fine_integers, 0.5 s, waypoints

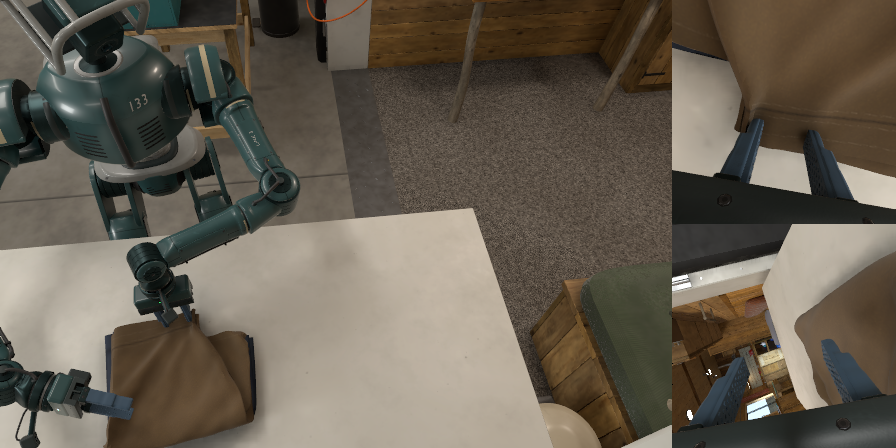R 671 -70 144, 39 87 -31, -13 -28 -95, 70. L 468 21 51, 11 1 -99, -2 -100 -1, 40. Base. Camera 1024 226 1086, -55 17 -82, 29 96 0
67098,-7000,14418,-18546,3987,-2814,6995,46776,2141,5084,-31265,381,-1696,3970,0,0,0

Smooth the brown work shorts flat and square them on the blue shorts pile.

65722,-7830,14345,-18740,3904,-2609,6295,46844,2534,4980,-31226,349,-1669,4029,-2,9,0
